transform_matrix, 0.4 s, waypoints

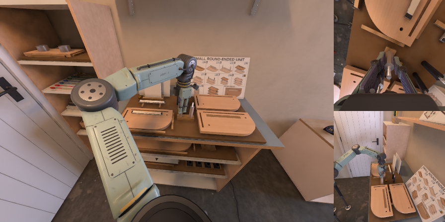R 740 -30 92, 1 0 -100, 92 40 1, 20. Base. Head 5 40. Camera 241 7 487, 76 7 -64, 9 -100 0
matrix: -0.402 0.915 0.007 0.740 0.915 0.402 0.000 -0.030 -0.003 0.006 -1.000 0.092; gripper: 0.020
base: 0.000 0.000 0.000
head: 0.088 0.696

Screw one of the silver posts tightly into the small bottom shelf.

matrix: -0.402 0.916 -0.001 0.739 0.916 0.402 -0.003 -0.028 -0.002 -0.002 -1.000 0.124; gripper: 0.000
